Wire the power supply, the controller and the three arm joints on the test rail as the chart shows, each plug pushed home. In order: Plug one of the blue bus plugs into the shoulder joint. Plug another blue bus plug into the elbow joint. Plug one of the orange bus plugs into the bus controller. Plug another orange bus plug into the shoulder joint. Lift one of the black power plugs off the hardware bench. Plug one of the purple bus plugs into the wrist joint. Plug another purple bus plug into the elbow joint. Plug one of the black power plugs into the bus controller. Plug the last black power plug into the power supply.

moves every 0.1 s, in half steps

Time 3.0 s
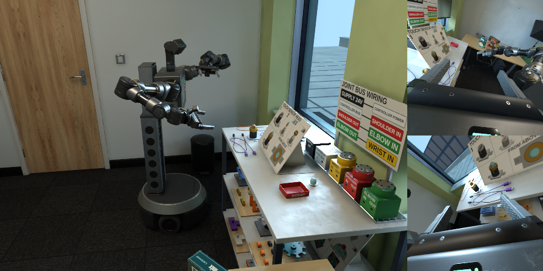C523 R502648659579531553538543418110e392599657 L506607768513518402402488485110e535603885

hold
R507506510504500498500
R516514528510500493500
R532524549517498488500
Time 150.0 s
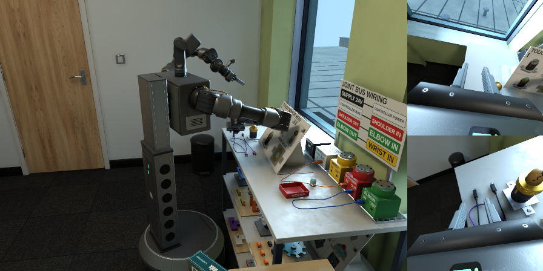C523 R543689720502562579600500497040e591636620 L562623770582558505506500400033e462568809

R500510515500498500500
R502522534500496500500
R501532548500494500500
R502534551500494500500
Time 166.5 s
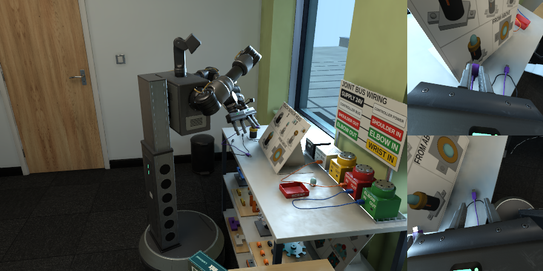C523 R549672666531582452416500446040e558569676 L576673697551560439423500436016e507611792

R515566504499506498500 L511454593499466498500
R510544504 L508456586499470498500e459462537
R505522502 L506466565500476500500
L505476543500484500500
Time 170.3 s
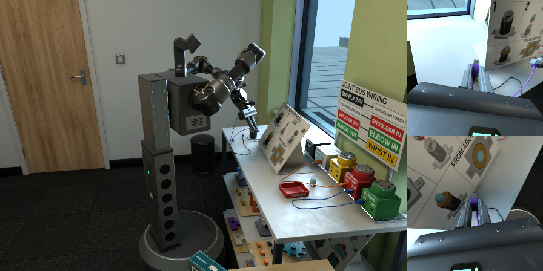C523 R569665670543581460432500427016e560559668 L572655732571562467458500409016e489594805

R540420544499460498500 L483476536502486504500
R540420542499460498500 L485474537501486502500
R537422541500460496500 L484474539501486502500
R534422540500460496500 L484474539501486502500
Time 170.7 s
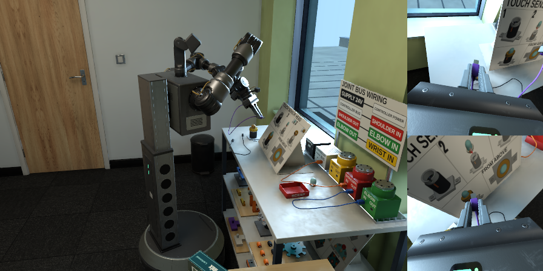C523 R577649679553580474455500411016e554547660 L568650739573564474467500406016e484588807

R531424537498460496500 L484472539502486504500
R530428535498460496500e480454452 L488472538502486504500
R530432531500460496500 L490472539501486502500
R529432531499460494500 L489472540501486502500e475470502
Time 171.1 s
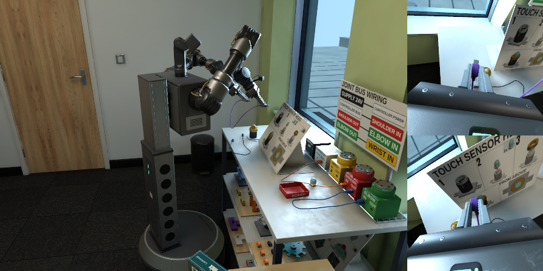C523 R583634686561579489482500402016e551538651 L566644747574565482477500403016e478583808

R526436530499460494500 L489472540501488502500e473470503
R525440528499460494500 L491470541503488501500e473472503
R524444525501460493500e516488436 L493472540502486499500e473478503
R523450523501460493500e525494435 L495470539500486500500
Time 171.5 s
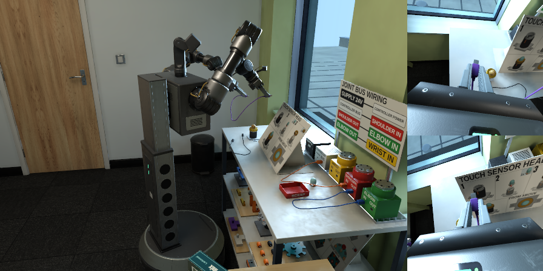C523 R588622692565576507510500401016e551533639 L563638755575566489485500401016e473577809

R523456518503462492500e523494436 L495470539500488500500
R522462517503462492500e520496435 L495470539500488500500
R521470513503460492500 L494472537501488497500
R520476511503460492500 L496470536500486496500
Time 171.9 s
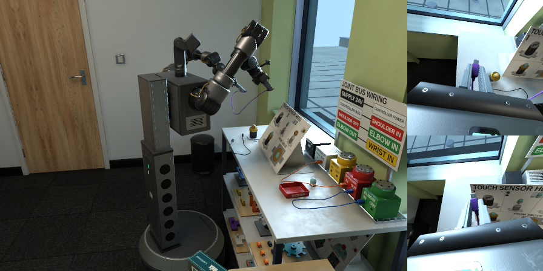C523 R593614696564572526537500407016e556533626 L562632763576565496494500400016e467574810

R522486506505462491500 L499468533500488496500
R523498503507462491500 L500468530500488496500
R524510501509462490500 L500472526500490496500
R524520496509462490500 L500478522499490494500
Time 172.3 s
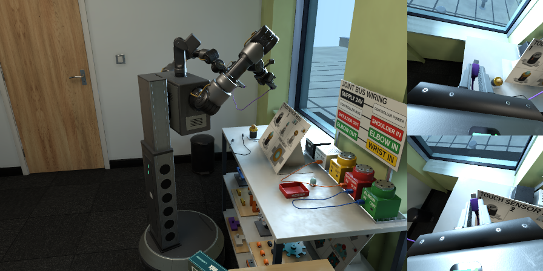C523 R597613697559567545561500421016e566539611 L562626770578563502502500400016e463572810

R525534493511462489500 L501484513501494493500
R527544491511464489500e559584414 L500490504501496493500
R524542490509472492500 L499492498499498494500
R518534490508482494500 L499492498499498494500
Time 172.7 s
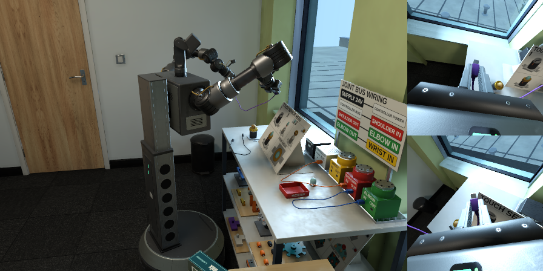C523 R602619696551560561577500436016e577555595 L562624771580559505506501400016e462572811

R507518495505490496500
hold
hold
L498500501
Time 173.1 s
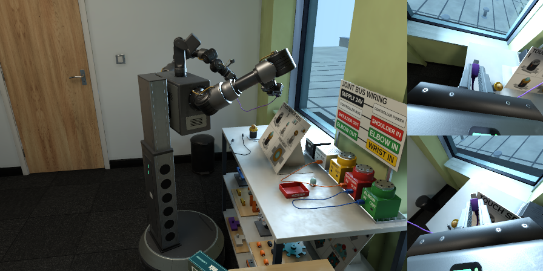C523 R604623695549557566581500441016e579560591 L562623771582557505506500400016e462572811

hold
hold
hold
R500500500
B500500503
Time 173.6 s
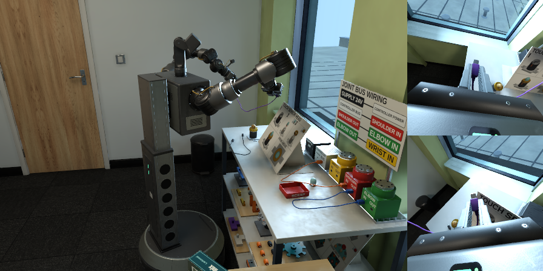C523 R604623695549557566581500441016e579560591 L562623771582557505506500400016e462572811

B500500509
B500500517
B500500526
R497498503 L497500503 B500500534
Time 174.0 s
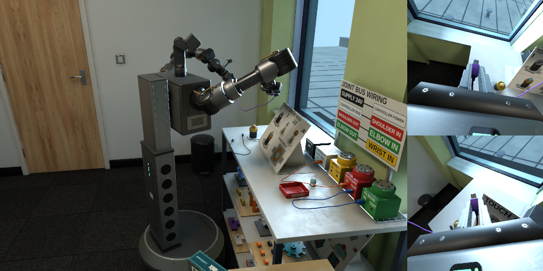C523 R602623701546557568583500445016e583560597 L557623776581557509511500401016e455572811

B500500542
L496500502 B500500548
R499500503 B500500554
B500500561
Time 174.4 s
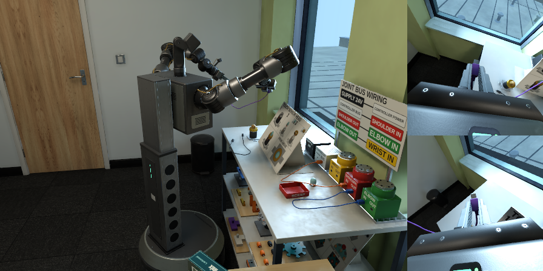C523 R595623723535557574590500457016e590560617 L538623790579557521525500403016e433572810

B500500566
B500500571
L498500501500498500500 B500500576
B500500578
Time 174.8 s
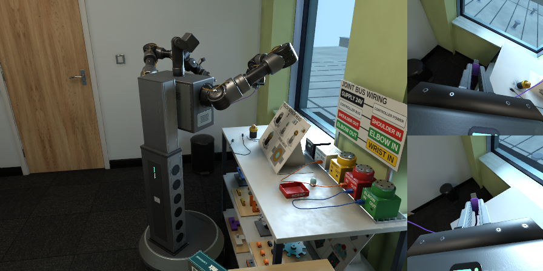C523 R578623752519557580597500477016e597560647 L509623805573557538546500411016e401572802

L497498499 B500500579
B500500580
B500500581
B500500583
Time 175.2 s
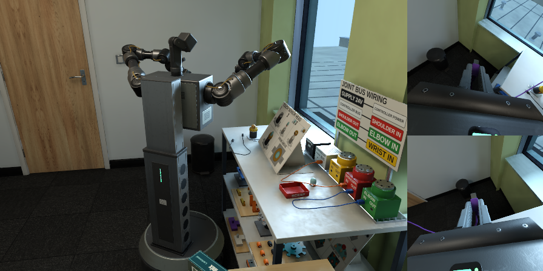C523 R552623779499557582600500502016e596560682 L472623814561557555566500425016e369571784

B500500581
B500500577
B500500574
B500500571
